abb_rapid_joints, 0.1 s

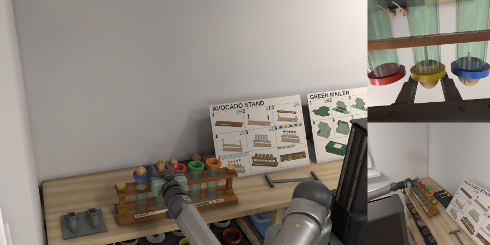R joints -45 98 -89 129 37 8 59, 409 -335 179, -1 -100 0, 100 -1 0, 39. Torso joints 460. Base. Camera 765 865 985, -30 -84 -45, -95 33 3
MoveAbsJ [-45.2,98.0,-89.1,128.8,37.2,8.3,59.3], vmax, fine, tool0;
g_MoveTo 39.2;
Set_torso [460.0];
Set_base [0.0,0.0,0.0];

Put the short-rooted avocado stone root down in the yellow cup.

g_MoveTo 45.7;
Set_base [-0.1,0.0,0.0];
